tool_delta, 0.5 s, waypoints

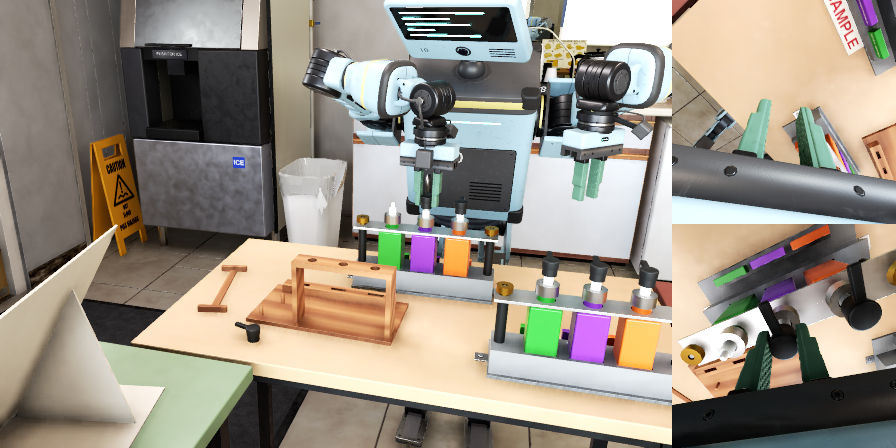R 190 373 1177, 0 100 -1, 91 0 -42, 24. L 473 325 1071, 0 100 0, -89 0 -46, 27. Base. Camera 576, 0 34 94, 100 0 0

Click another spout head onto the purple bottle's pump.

R501500518500501500476 L501501500 B500500500
